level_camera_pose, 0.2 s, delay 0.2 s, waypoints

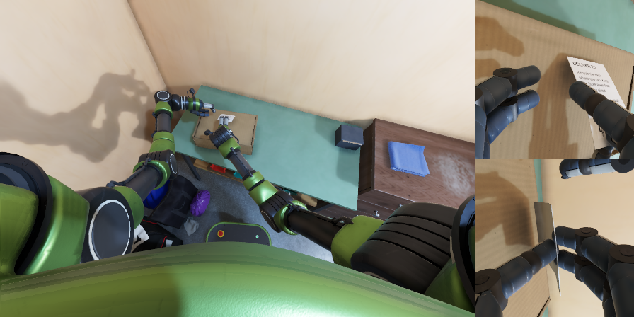R -67 725 565, 0 32 95, 6 -95 32, 0, tips 0 -5 144, 12 6 146, -12 6 146. L -146 729 629, 54 78 32, 84 -53 -12, 24, tips 0 21 146, 12 -20 147, -12 -20 146. Base. Camera 1661, 0 90 44, 100 0 0
R483681391500532595506405532000t500500500i500500500m500500500 L463682407554578532584447488024t500500500i500500500m500500500 B500500500

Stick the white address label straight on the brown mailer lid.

R483688389499539592507408539000t500519489i500484492m500482491 L477684409554578533584447488024
